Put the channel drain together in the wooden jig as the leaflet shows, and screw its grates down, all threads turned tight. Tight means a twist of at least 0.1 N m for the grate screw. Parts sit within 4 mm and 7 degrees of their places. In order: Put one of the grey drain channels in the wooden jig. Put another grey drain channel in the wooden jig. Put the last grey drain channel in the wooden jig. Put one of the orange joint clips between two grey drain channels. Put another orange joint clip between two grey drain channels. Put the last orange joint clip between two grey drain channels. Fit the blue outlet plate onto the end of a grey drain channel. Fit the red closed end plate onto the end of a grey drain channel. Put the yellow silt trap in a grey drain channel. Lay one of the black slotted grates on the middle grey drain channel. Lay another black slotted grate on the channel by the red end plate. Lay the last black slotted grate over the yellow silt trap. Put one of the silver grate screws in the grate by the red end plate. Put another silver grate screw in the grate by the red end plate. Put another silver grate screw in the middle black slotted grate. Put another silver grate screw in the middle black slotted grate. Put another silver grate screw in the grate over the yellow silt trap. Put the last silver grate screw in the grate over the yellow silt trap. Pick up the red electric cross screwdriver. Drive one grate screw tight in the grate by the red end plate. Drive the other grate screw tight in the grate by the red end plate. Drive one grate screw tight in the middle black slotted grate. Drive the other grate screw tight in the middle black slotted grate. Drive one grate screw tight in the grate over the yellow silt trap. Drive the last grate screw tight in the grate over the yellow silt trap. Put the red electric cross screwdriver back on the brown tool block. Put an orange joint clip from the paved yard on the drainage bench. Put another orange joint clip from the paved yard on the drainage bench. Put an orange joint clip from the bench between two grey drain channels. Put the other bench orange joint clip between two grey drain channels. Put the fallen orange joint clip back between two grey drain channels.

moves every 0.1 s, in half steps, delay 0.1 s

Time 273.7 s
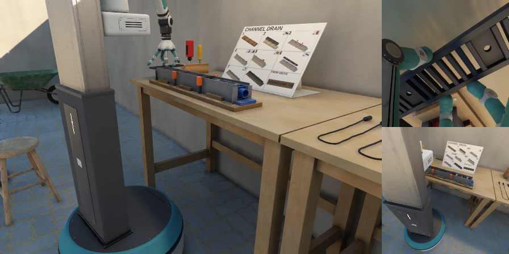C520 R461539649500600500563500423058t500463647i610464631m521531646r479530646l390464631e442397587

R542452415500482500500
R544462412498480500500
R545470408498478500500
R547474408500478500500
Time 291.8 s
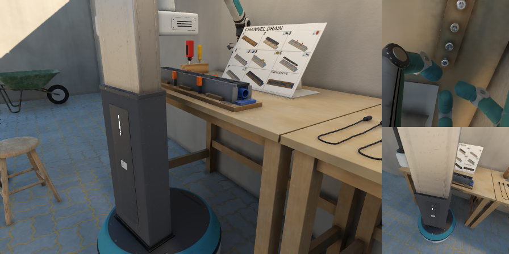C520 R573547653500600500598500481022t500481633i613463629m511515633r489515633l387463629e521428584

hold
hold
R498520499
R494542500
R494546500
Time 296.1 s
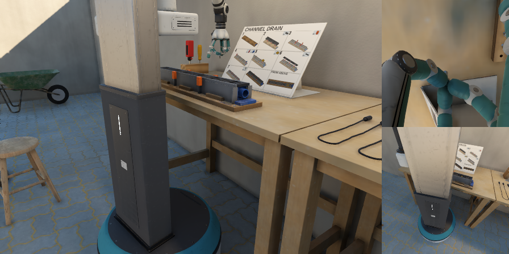C520 R535526646501600500583500445005t500490632i589471645m507508632r493509632l411471645e500396577

R398470456498508500500
R400472449499500502500
R403476444500494502500
R406478439500486502500
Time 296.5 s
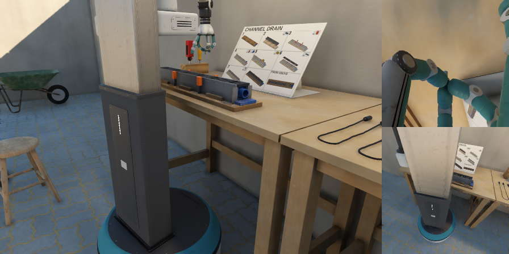C520 R512520636501600500582500443005t500490632i589471645m507508632r493509632l411471645e488384569

R407482435499482502500
R408486433498480500500
R408492431500476500500
R407498433500476502500
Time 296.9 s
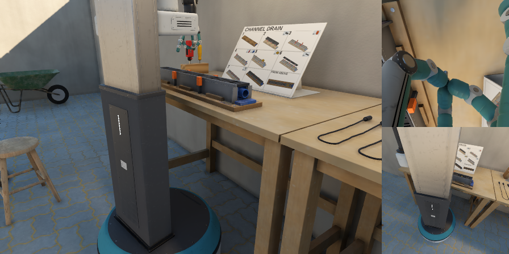C520 R491518622501600500590499457005t500490632i589471645m507508632r493509632l411471645e478376558

R407506435499480502500
R408520439498484500500
R411532444500488500500t500504497
R425550455500492502500
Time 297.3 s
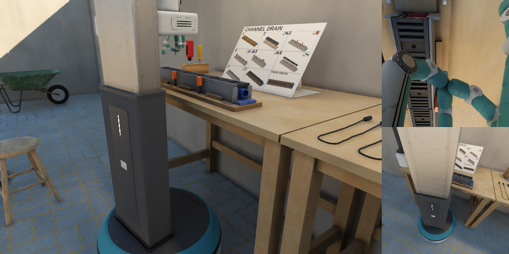C520 R471522609501600500595499469005t500490632i589471645m507508632r493509632l411471645e470373554

R444560467
R471554483499498502500
R492540494
R501520498
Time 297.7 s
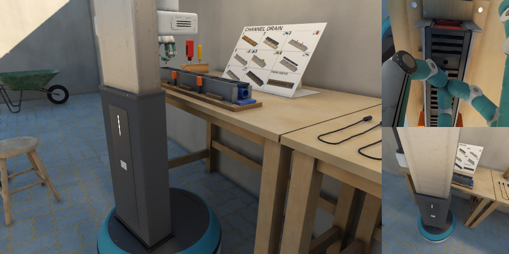C520 R463534605500600499596499471005t500490632i589471645m507508632r493509632l411471645e466378563

R501504498
hold
hold
R500504498m496495495
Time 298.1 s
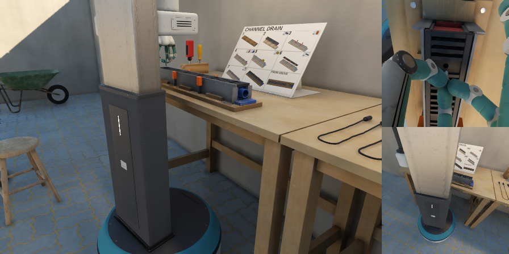C520 R463534605500600500596500471005t500490632i589471645m507508632r493509632l411471645e466378564

R500508498502500500500
R500510498
R500508498
R500508500
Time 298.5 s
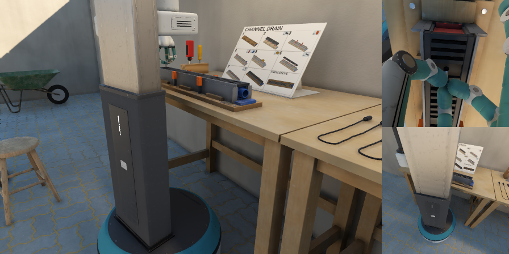C520 R462537605500600500596500471005t500490633i589471645m507508632r493508632l411471645e466380566

R501506498
R501506498
R501504498
R502502500
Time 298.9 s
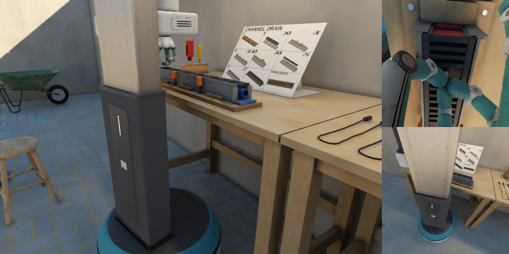C520 R463538605500600500596500471005t500490633i589471645m507508632r493508632l411471645e466381567

R502502500
R500504498
hold
R501502498
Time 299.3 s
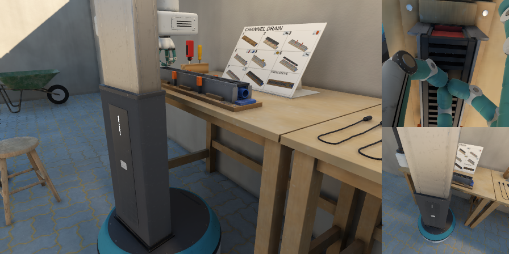C520 R463539605500600500596500471005t500490633i589471645m507508632r493508632l411471645e465381568

R501502498
hold
hold
R501502498
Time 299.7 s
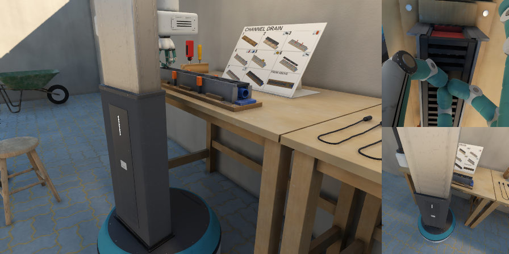C520 R463540605500600500596500471005t500490633i589471645m507508632r493508632l411471645e465382569

R501506498
R500506498
R500504498
hold
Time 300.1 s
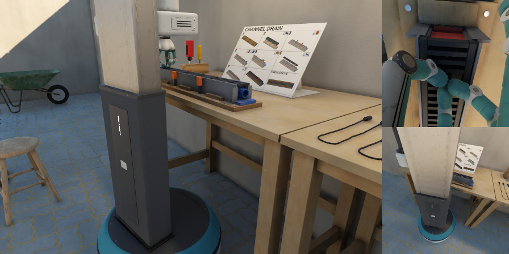C520 R463541605500600500596500471005t500490633i589471645m507508632r493508632l411471645e465383570

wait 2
Rt500502499m498498498r502498499
R500500498t500500501m500499500r500499500
R500498498t500499500m500501500r500501500
Rm501501500r499501500
Rt500498500
R501496498t500495500i511496494m502504500r498504500l488496494
R501492498t500492500i513496492m504507500r496507500l487496492
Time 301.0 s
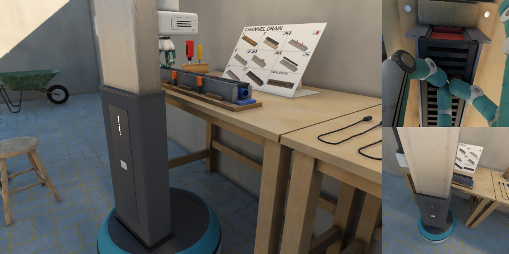C520 R463541605500600500596500471008t500488633i590471645m508509632r492509633l411471645e465383570

R501486496t500491500i513496492m505508500r495508500l487496492
R501480496i512496491l493498495
R500478498i509497493l487496489
R500476498i508497494l490497491
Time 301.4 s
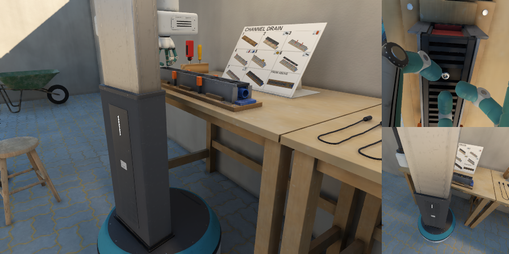C520 R463537605500600500596500471026t500479633i607465634m513517632r487517633l395466636e466380566

R501476498i505498496m500501500
R502482500i503499497
R500490498l498499498
R500496498l495499496
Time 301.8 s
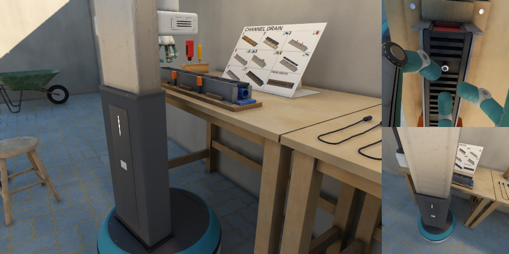C520 R463534605500600500596500471027t500479633i612464630m513517632r487518633l392465634e466378563

hold
Rl496499496
Rl497499497
R504498499t500502500m499499500r501499500
R520500507t500502499r501499499
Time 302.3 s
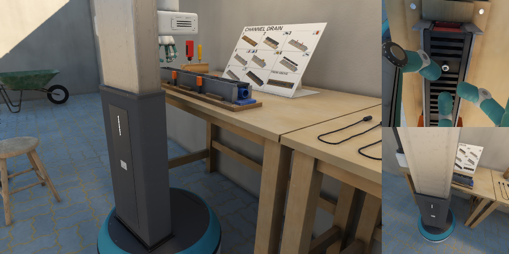C520 R463534605500600500596500471027t500479633i612463629m513517632r487518633l390465632e466378563

R540502519t500503498i498501502m498498499r502497499l499499499
R564506531t500500499i501500500m500501500r501500500l498499498
R583510541t500502499i499500501m499499499r501499499l499499498
R594512546500498500500t500499501i501500499m500499501r500500501l498499498
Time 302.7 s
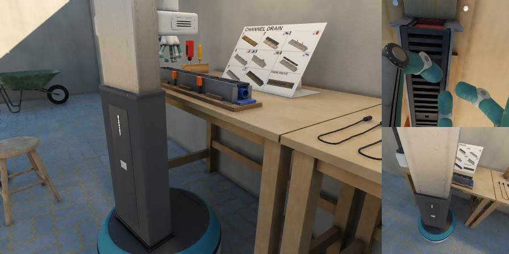C520 R473535610500600500596500471023t500481631i613463629m512517632r488516632l389464631e473381567

R599512549t500501500i499500501m500499500r500499500l499500499
R601510548t500502499i496501504m499498499r502497499l500501500
R601510548t500499501i501500500m500500501r500500501l498500498
R599510549t500499501m500500501r500500501l498499498
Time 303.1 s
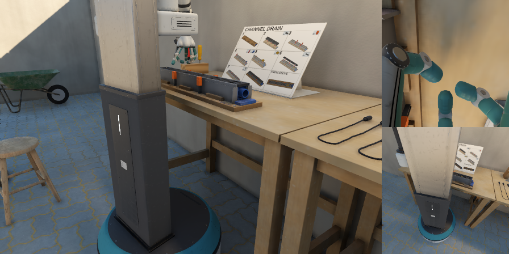C520 R496538621499600500596501472020t500482631i611464631m511515632r489515632l389464631e485387573

R599510549r499501501
R599510549501498498500i502499498
R601510548
R599510549
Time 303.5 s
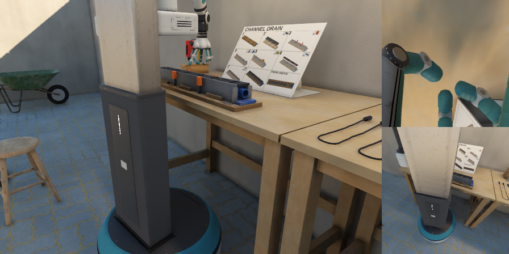C520 R518541633500600500596500473022t500481632i612464630m512516633r489515633l387463629e497396579

R599510549
R599510549500498500500
R599510549
R599512549
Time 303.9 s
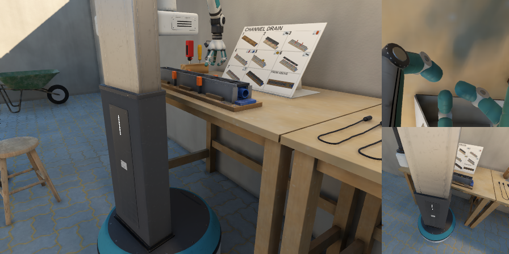C520 R540543644499600499597501474022t500481632i613463629m512516633r488516633l387463629e508409583

R599510549
R592508545
R582508539
R561506530
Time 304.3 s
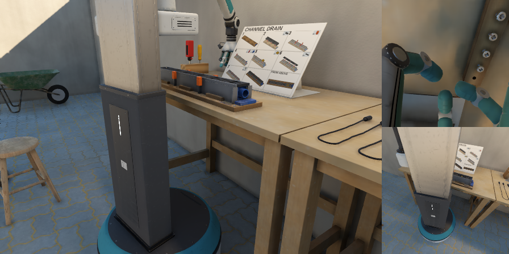C520 R562546655499600499597501474022t500481632i613463629m512516633r488516633l387463629e517425586

R540502519
R518498508
hold
R500498498
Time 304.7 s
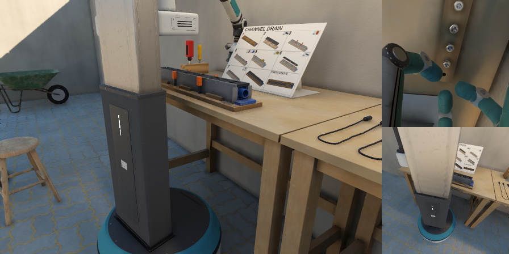C520 R569547658499600500597500474022t500481632i613463629m512516633r488516633l387463629e519431587

hold
R500502498
R500520498
R500540498502498500500
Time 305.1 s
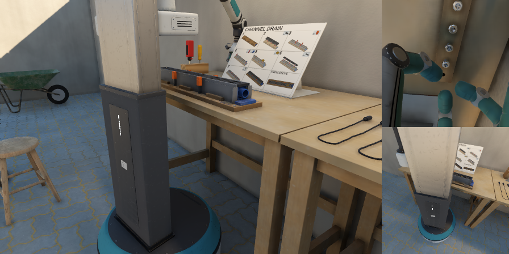C520 R569548659500600500597500474022t500481632i613463629m512516633r488516633l387463629e519433587

R500544498
R499534496
R499518496
hold
